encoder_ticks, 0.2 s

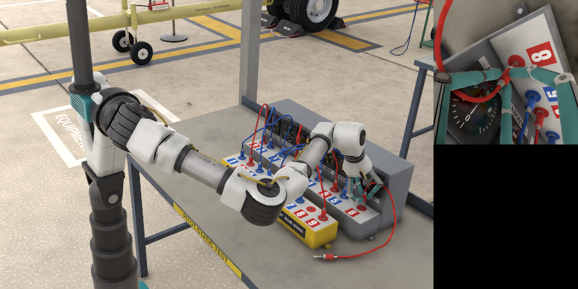R joints 56 60 -51 92 63 -73 -97, 702 -466 117, 44 2 -90, -49 84 -22, 13, tips 0 -13 198, 11 5 199, -11 8 199. Torso joints 378. Base. Camera -407 -1242 1020, 49 72 -49, 83 -56 1
2681,2734,1465,3091,2765,1218,941,13,0,-13,198,11,5,199,-11,8,199,378,0,0,2048

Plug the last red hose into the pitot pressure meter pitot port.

2680,2735,1465,3092,2764,1219,941,0,0,-9,198,1,0,196,-5,5,196,378,0,0,2048
